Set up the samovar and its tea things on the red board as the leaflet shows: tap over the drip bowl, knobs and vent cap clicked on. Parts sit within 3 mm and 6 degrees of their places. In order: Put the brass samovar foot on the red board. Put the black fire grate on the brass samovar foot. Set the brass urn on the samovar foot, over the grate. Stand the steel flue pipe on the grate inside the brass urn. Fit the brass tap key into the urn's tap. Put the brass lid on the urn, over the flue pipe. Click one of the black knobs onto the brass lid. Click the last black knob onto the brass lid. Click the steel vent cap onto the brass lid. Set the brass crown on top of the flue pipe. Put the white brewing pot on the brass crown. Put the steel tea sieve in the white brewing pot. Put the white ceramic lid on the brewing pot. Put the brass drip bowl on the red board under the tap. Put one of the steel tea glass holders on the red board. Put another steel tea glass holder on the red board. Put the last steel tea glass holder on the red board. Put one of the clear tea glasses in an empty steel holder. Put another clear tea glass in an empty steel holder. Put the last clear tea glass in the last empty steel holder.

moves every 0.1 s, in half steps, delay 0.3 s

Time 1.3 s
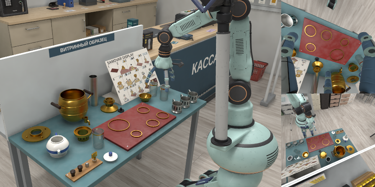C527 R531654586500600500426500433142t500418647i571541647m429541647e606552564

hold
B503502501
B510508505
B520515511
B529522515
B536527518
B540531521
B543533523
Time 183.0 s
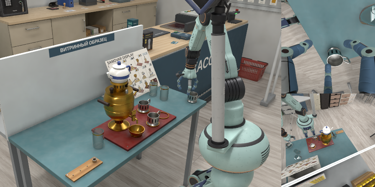C527 R583696661499600500499500600082t500451647i542525647m458524647e589569605

R518526519
R508526509
hold
R500502500500498500500
hold
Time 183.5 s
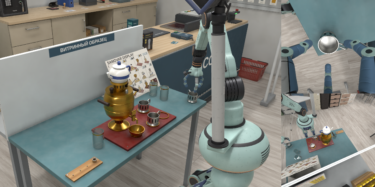C527 R592700672499600500496500600082t500451647i542525647m458524647e592575613

hold
R499514498t500502499i497498499m503498499
R499530498500502497500t500508499i490494498m510494499
R499542498t500504500i496497500m504498500
R500544500500500500500t500509499i490494498m511494498
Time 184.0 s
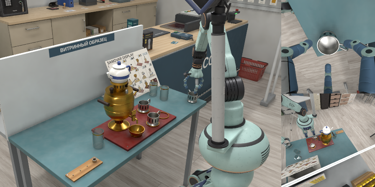C527 R593702673499600500495500600081t500451647i542525647m458524647e592575613

R500538500t500504501i497498501m504498501
R500526500t500504501i501500501m500500501
R499514498t500504500i496497500m504498500
Rt500511497i486492496m513492496
Rt500516495i478487492m521488492
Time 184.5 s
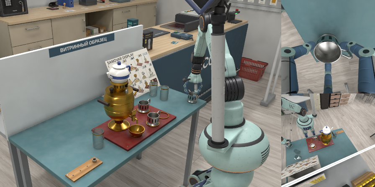C527 R593712672500600500496500600064t500459647i534520646m466519646e591581619

Rt500516495m521488492
hold
Rm520489493
R500498500
R500482500
R500466500
R499464498
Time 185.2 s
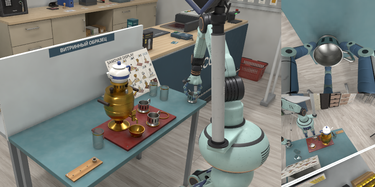C527 R592713672500600500496500600060t500461646i533519646m468519646e591581619

R495472494500504500500
R482482481500512500500
R467492465500518500500
R452494449500526500500
R440494438500534500500
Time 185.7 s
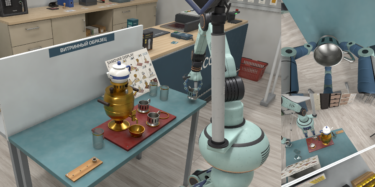C527 R590705670500600500500500600060t500461646i533519646m468519646e591576614

R435494429498536501500
R437494430498536501500
R435492432500538500500
R435492432500538500500
R435494432498536501500
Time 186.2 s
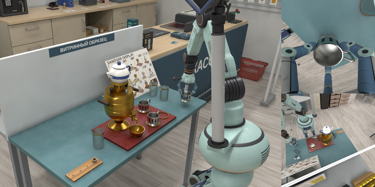C527 R574704653500600500530500595060t500461646i533519646m468519646e583570604

R435494429498536501500
R435492429498538501500
R435492429498538501500
R435494432498538501500
R436494433498536501500
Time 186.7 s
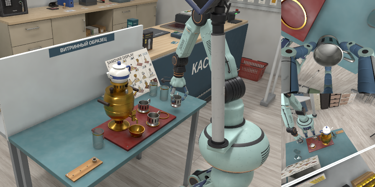C527 R556702634501600500562499578060t500461646i533519646m468519646e577566592

R444494440498532501500
R456498451498526501500
R469508468498518501500
R485518484498508501500
R493514495
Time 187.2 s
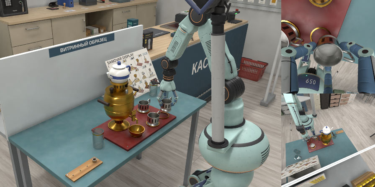C527 R540701617501600500583500556060t500461646i533519646m468519646e572564584

R499504498500502500500
hold
hold
R501512502501498502500
R501524502i479489492m521490493
